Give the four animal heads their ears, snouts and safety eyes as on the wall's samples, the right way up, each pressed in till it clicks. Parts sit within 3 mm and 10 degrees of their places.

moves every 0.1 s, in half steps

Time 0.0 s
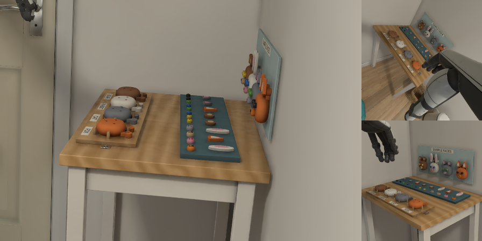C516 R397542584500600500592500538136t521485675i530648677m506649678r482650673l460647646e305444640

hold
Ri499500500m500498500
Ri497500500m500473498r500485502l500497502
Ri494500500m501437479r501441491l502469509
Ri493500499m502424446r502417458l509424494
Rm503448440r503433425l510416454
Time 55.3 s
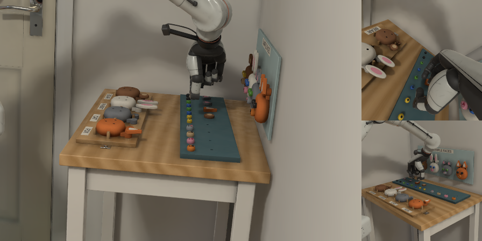C516 R520603664499600500502500600017t524539654i524593657m509562606r486557594l470555584e428499622

R572518451
R549528466498498498500
R527530481
R510520494
hold
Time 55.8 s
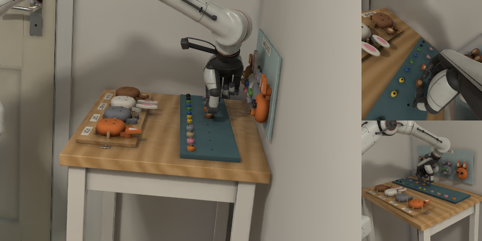C516 R529610657499600500501500600017t524539654i524593657m509562606r486557594l470555584e437512619

hold
hold
hold
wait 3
R500502508
R500508514
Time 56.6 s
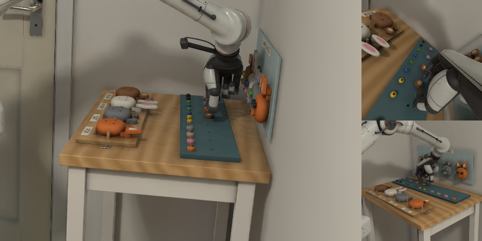C516 R530609658500600500501500600017t524539654i524593657m509562606r486557594l470555584e437511619

R500514512
R500516506
R498516502
R498514500
R498506498
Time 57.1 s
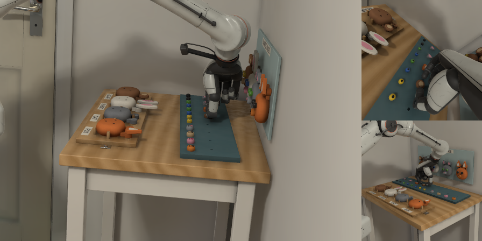C516 R530614660500600500501500600017t524539654i524593657m509562606r486557594l470555584e438513620

hold
hold
R498498500
Rt500503500i500497500
Rt500505500i500495500
Ri500495500
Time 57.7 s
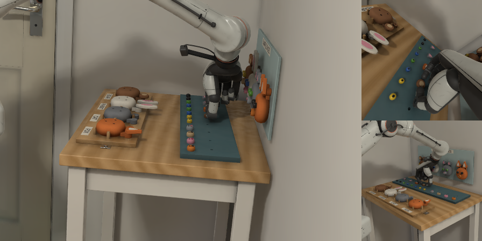C516 R530614660500600500501500600013t524542654i524591657m509562606r486557594l470555584e438513620

Ri501495500
Rt500498500i500498499
Rt501501499i501497498m500500497r499500497l500500498
Rm500499495r500500496l501500496
Rt501504499i501496499r500500496
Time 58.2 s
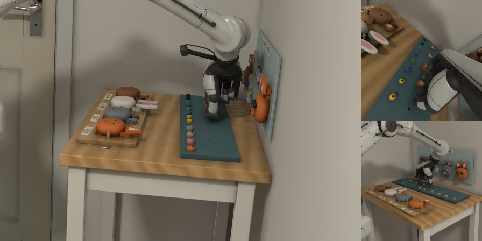C516 R530614660500600500501500600011t524542654i525588656m509561603r486557591l470556582e438513620

R498496498i500497499m500500495r500500496l501501496
R498490498t500504499m500500495r500500496l501501496
R498482500i500497499m500500496r500501496
R498476500m500500496r500501496l500501497
R498470502m500501496
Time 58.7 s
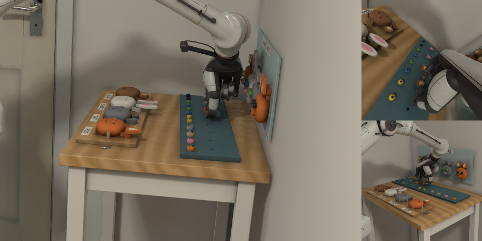C516 R530611660500600500501500600010t524543655i525588656m509561595r487557585l470557576e438512620

R486464510500502500500t501504498r499501497l500501498
R473460523498504500500m500502498r499502498l500501498
R451466542496504500500
R434476558496506500500
R424488565498506500500
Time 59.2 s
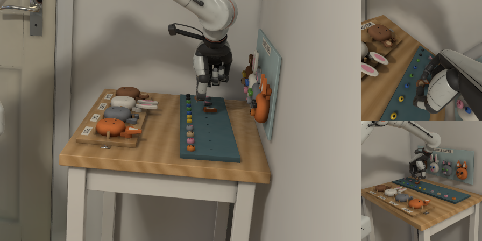C516 R520603668500600498505502600011t525543654i525588656m509563592r486559582l469558574e428500624

R420494567498504500500
R420498567498504500500r500501499
R420498569498506500500
R420498567498506502500
R420498567498506502500
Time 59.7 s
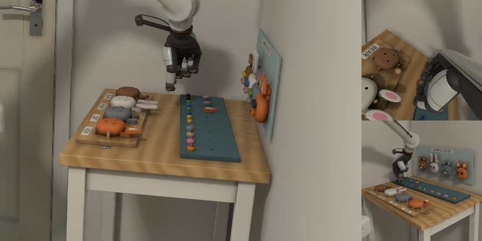C516 R499602687500600495510505599011t525543654i525588656m509563592r486560581l469558574e414487631

R424502563498506500500
R432508558498504500500
R451514542500504500500
R469518527500504500500
R484512511500504500500
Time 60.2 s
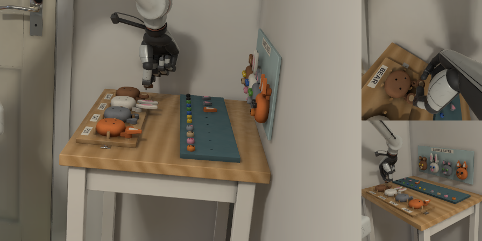C516 R483606700500600493515507599011t525543654i525588656m509563592r486560581l469558574e405483635

hold
hold
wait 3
R498498498
hold
hold
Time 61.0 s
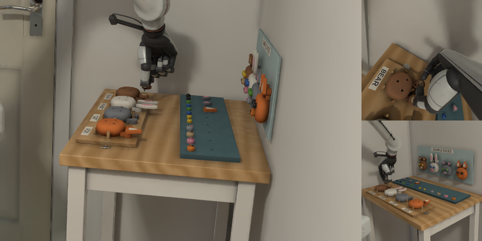C516 R483606700499600493516507598011t525543654i525588656m509563592r486560581l469558574e405483635

hold
R500504498498496502500
R500510500496494504500
R500510500496496502500
R498506500
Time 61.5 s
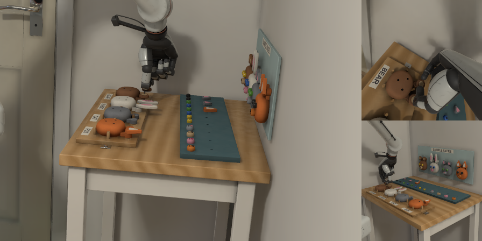C516 R483608701498600490513510599011t525543654i525588656m509563592r486560581l469558574e407484637

R498506498
R498508498
R498504500
R498500502
hold
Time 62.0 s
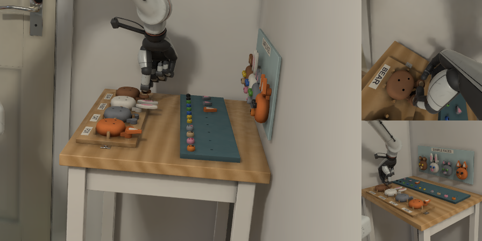C516 R483610701498600490513510599011t525543654i525588656m509563592r486560581l469558574e408485637

hold
hold
Rt500502499i500498500
R498500498t500499500i500499500
Ri500501500
Rt500498500i500502500
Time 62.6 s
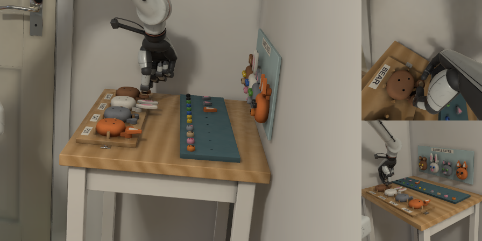C516 R483610701498600490513510599012t525542654i525588657m509563592r486560581l469558574e408485637

R500494498t500498500i500503500
R498492498502498500500t499496500i499505500m500499503r500499502l500499502
R498490496510494500500i499505500m500499507r500498506l500498505
R498490494518492497500t500498500m500499510r500499505l500499504
R500492496516494497500m500500508
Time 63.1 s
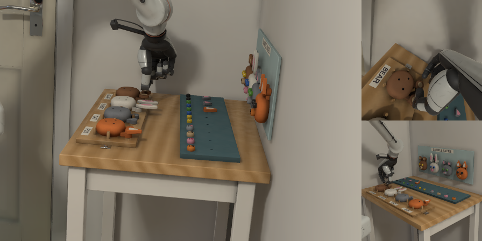C516 R483608701500600499509501600019t524538654i524595657m509562601r486558587l469557578e407484635

Rm500500506r500500503l501500502
R498500498l500500502
Rr500500503l500500502
Rm500500501r500500503l500500502
Rr500500503l501500502
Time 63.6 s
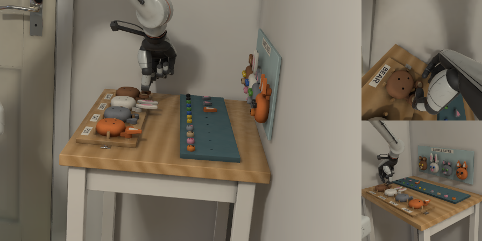C516 R483608701500600500508500600019t524538654i524595657m509562605r486558591l469557581e408484635

R496498500t500506500i501494500r500499503l501499504
R492500498t500511500i501489500
R490502498500502498500t500511500i501488500
Rt500507500i501494500
R498502500t500501500i500499499
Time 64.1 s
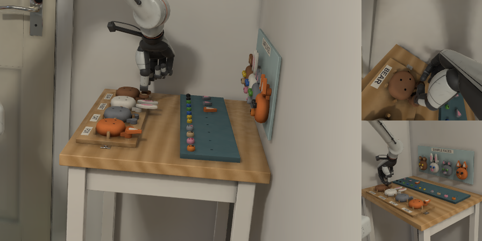C516 R481609701501600500509500600001t524550655i526584657m509562605r486557593l470556585e407484635

R500510498t501500497i502492496m500500499r500500499l501500499
R500518498t500497500i500497500m500500501r500500501l501500500
R498524496t500503501m500500501
R498530496t501510498i501495498m500500498r500500498l500500499
R498536496t502520492i503485492m500499495r500500496l500500496
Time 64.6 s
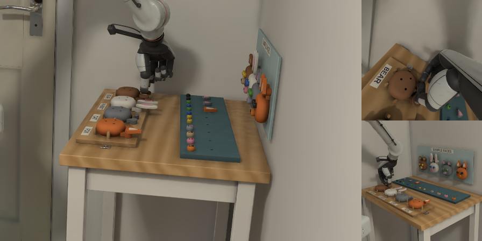C516 R482611701501600501509499600000t525556650i528575651m509561604r486557592l470556584e408484635

R496538496t503523489i504481489r500500496l501500496
R496534496t502515495i501487495m500500495r500500496l501501496
Rt502512497i501490498m500500495r500500496l501501496
Rt502511497i501491498m500500496r500500496
Rt501509498i499493499m500500496r500501496l500501497
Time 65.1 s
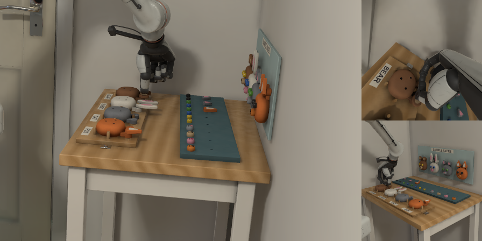C516 R482611701501600501509499600000t525558649i531573650m509561596r487557586l470557577e409485635

R494520496t500507500i497495500m500500498r499501498
R496496496t500497503i498503503m500500503r499500503l501500502
R500478496498496500500t500486505i498515505m500500509r500499506l500499502
R504464494500492500500t500483504i497519504m500501508l501498508
R520460487502490498500m500501506r500500503
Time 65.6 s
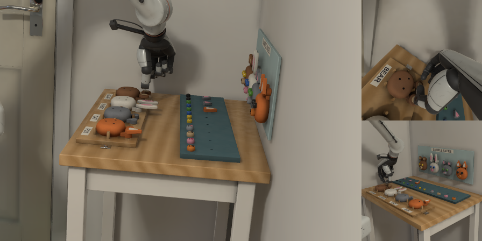C516 R482606700501600500505500600010t524544654i526590656m509561603r486556590l470556582e407484634

R545470472500488498500i498506501m500501503r500500503l500499505
R567482460500488498500
R580490453500490498500r500501502
R584494451500490498500
R584498451500488498500
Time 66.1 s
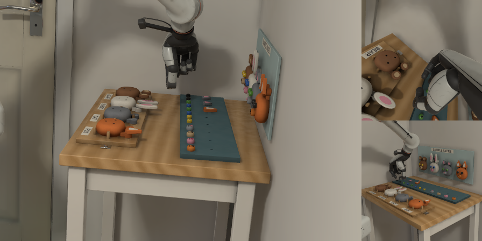C516 R503602689503600500494500600016t524540655i525593656m509562605r486557593l470555585e417490632

R584500449500488496500
R584502451500488496500
R582508451500488496500
R573516457500490496500
R559524466500490496500
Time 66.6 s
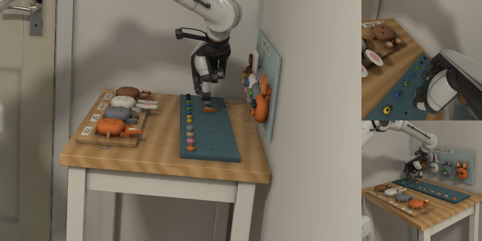C516 R525605677505600501483500598016t524540655i525593656m509562605r486557593l470555585e434508628

R533530481500490496500
R516526491500492496500
R504510496
hold
hold
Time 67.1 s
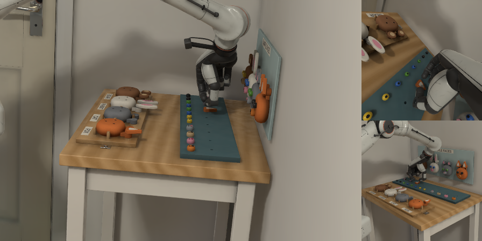C516 R528609675507600502478500598016t524540655i525593656m509562605r486557593l470555585e438515627

hold
hold
R498504508500498500500
R500508514
R500514514
R500514508
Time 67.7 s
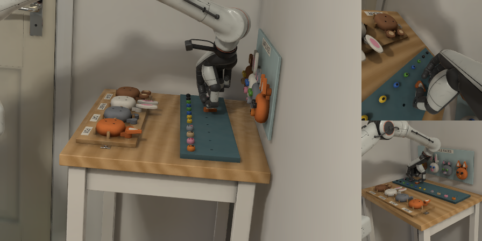C516 R529611677507600502477500597016t524540655i525593656m509562605r486557593l470555585e439517628

R498516502
R498514500
hold
hold
hold
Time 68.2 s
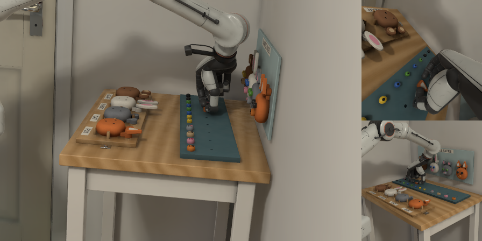C516 R529614678507600502477500597016t524540655i525593656m509562605r486557593l470555585e440518629

hold
Rt500503500i500497500
R498500498t500505500i500495500
Rt500505500
Ri501495500
Rt500499499i500499499l500500499
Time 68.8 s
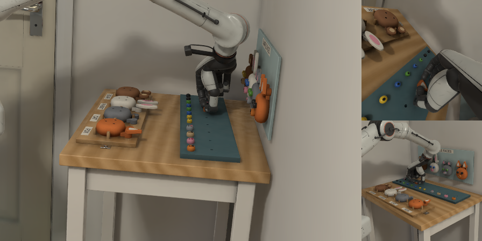C516 R529614677507600502477500597009t524544655i525589657m509562605r486557593l470555585e440518629

Rt500501498i500497498m500500496r499500497l501501497
Rr499500496l501501496
R498496498t501503499i501496499m500500495r500500496l501501496
R498494498m500500495r500500496l501501496
R498488500t500503499r500501496l501501497
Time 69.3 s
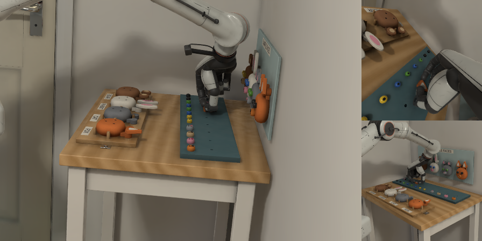C516 R528614677507600502477500597009t525544654i525587656m509562598r486557588l470557579e440518628

R498484500t500504499m500500496r500501496l500501497
R498476500m500500496r500501496l500501497
R498470498m500500496l500501497
R490462488m500501497r499501497
R479460473498498500500
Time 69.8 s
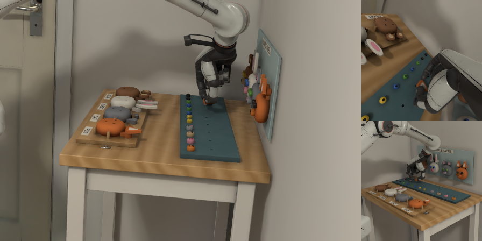C516 R527606676507600501477500597009t524544654i525587656m509563592r486559582l469559575e438514628

R462466451m500501499r500502498l500500499
R448478434498500500500
R439488424498500500500
R437494420496498502500
R437498420
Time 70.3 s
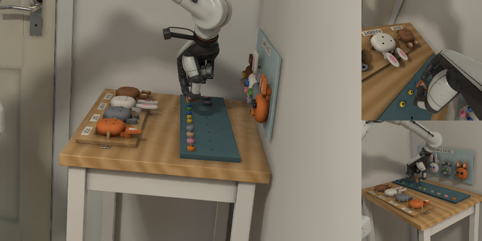C516 R513602657508600500476502597010t524544654i525587656m509563592r486560581l469558574e427498620

R435498420
R435500418496500502500
R435500418
R437500420496498502500
R437500418
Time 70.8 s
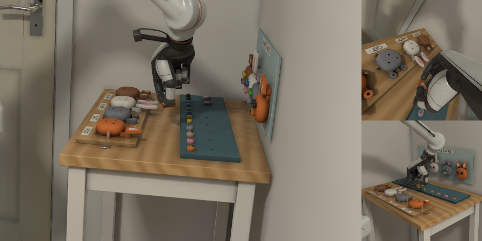C516 R496602635509600498475504597010t524544654i525587656m509563592r486560581l469558574e415487612

R435500418496500502500
R435500418
R439504426496498502500
R448510434496498504500
R460516451
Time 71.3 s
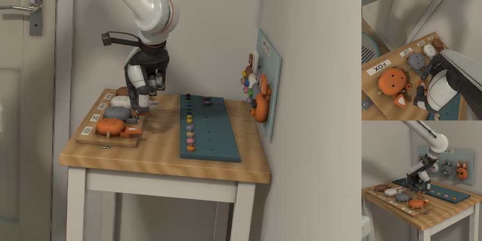C516 R480604615509600496475506597010t524544654i525587656m509563592r486560581l469558574e405481606

R473520469496500502500
R488512486
R496504496t502504499
hold
hold
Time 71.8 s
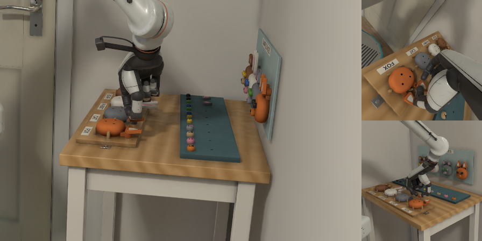C516 R478606612508600495475507597010t525544655i525587656m509563592r486560581l469558574e404480605

R500500502492506502500
R498500502486512502500
R498504502490508502500
R498508500
R498510500
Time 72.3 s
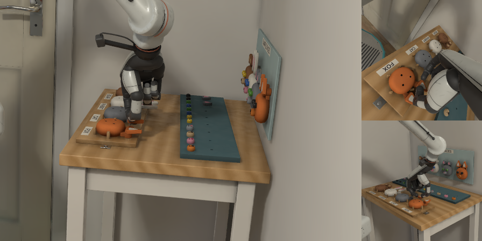C516 R478608612506599488480513597010t526544655i525587656m509563592r486560581l469558574e404480606

R498508500
R498508500
R498508500
R500504500
hold
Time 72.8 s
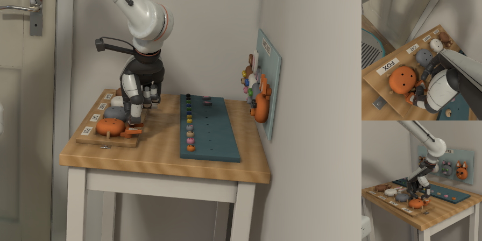C516 R478610612506599488480513597010t526544655i525587656m509563592r486560581l469558574e405481606

R500498500
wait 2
R500500500t500502499i500499500
Rt499500500i500499500
R498500500t500499500i500501500
Rt500498500i500502500
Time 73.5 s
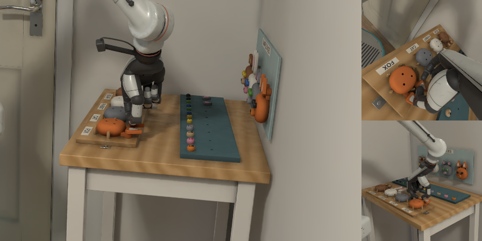C516 R478610612506599488480513597010t525543655i525587656m509563592r486560581l469558574e405481606

R498496500t501497500i500503500
R498492500502500500500t500497500i499505500m500499503r500499502l500499502
R500488498512500506500t499498500m500499508l500500504
R502488494520502511500m500499510r500498509l500500505
R502494494516502509500m500500508l500500505
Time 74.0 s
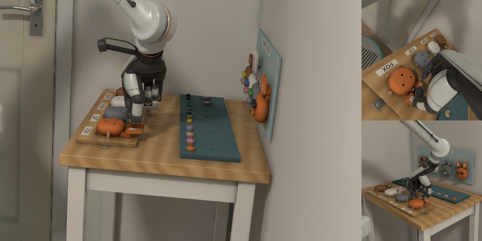C516 R478608612502600496480504598016t525540655i524593656m509562599r486558585l469558578e407483604

Rm500500505
Rr500500503l500500502
Rm500500502r500500503l501500502
Rt500503500i500497500r500499503l502498504
R500500498500502500500t500509499i501492500
